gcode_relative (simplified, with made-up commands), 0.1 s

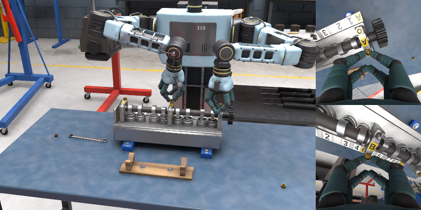R 307 -62 992, -27 -13 -95, 43 -90 0, 9, tips 18 -13 130, 19 12 130, -19 6 128, -19 -7 128. L 388 131 986, 1 -1 -100, 35 94 0, 7, tips 19 11 130, 19 -12 130, -19 -6 128, -19 5 128. Base. Camera 1542 127 1516, -89 -17 -41, -19 98 -1

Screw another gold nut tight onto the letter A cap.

T1 G91 G1 X2.5 Y-2.5 Z0.7 A0.0 B0.0 C11.1 S12.8
T1 M100 (thumb) 0.1 -1.9 0.2
T1 M100 (index) 0.0 2.7 0.1
T1 M100 (middle) 0.0 2.7 0.1
T1 M100 (ring) 0.0 -1.7 0.1
T2 G91 G1 X-2.5 Y-2.6 Z1.1 A-1.6 B-2.6 C-10.1 S0.0
T2 M100 (thumb) 0.1 1.1 0.6
T2 M100 (index) 0.0 -1.0 1.0
T2 M100 (middle) 0.0 -1.5 0.6
T2 M100 (ring) 0.0 1.2 0.6
